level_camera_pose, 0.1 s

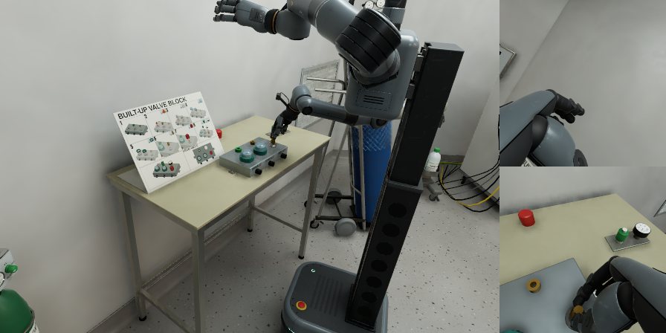R 140 551 1345, -36 87 -35, -8 34 94, 1, tips 16 34 124, 25 58 124, 6 45 63, -14 43 57. L -38 54 1099, -43 21 88, 88 33 35, 96, tips 17 13 122, 29 -106 123, 6 -107 125, -18 -107 121. Base. Camera 1493, 2 47 88, 100 -5 0
R535638586464587465492534594001t500500500i500500500m500500500r500500500 L490513525457521588588533535096t500500500i500500500m500500500r500500500 B500500500

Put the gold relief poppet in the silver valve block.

R535638587464587466492533594000t503509498i499491497m500500501
